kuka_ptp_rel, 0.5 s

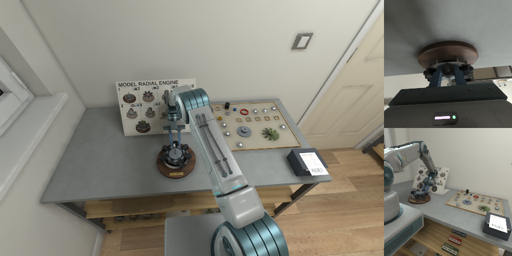R joints -17 68 -1 62 12 94 13, 537 182 61, -71 0 -71, -2 -100 1, 28. Torso joints 518. Base. Head -5 48. Camera 2 143 768, 67 -6 -74, -9 -100 0

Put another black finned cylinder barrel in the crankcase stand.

PTP_REL {A1 0.00, A2 0.24, A3 0.02, A4 -0.26, A5 0.00, A6 0.06, A7 0.01}
GRIP(38.4)
